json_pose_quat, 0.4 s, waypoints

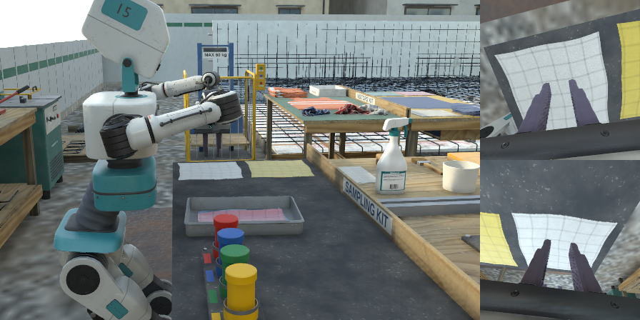R 344 244 109, 4 51 -86, -100 9 1, 33. L 361 441 110, 0 -1 -100, 100 -9 0, 33. Base. Camera 180 -1650 558, 14 96 -24, 99 -14 0
{"right": {"position": [0.344, 0.244, 0.109], "rotation": [0.194, -0.650, 0.712, 0.181], "gripper": 0.033}, "left": {"position": [0.361, 0.441, 0.110], "rotation": [0.004, 0.739, 0.674, -0.005], "gripper": 0.033}, "base": [0.000, 0.000, 0.000]}

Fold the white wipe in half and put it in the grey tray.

{"right": {"position": [0.349, 0.273, 0.102], "rotation": [0.198, -0.672, 0.687, 0.194]}, "left": {"position": [0.351, 0.470, 0.104], "rotation": [-0.004, 0.716, 0.699, 0.002]}}
